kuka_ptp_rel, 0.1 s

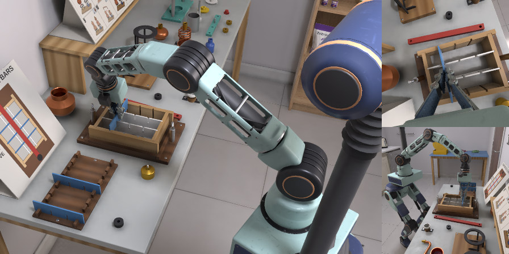R joints -16 51 -21 72 -4 53 75, 678 -45 847, 13 -33 -94, -94 -35 -1, 3. Torso joints 276. Base. Camera -145 747 1807, 41 -62 -67, -80 -60 6

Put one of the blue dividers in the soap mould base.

PTP_REL {A1 0.01, A2 0.19, A3 0.01, A4 0.09, A5 0.02, A6 -0.28, A7 0.06}
GRIP(0.0)
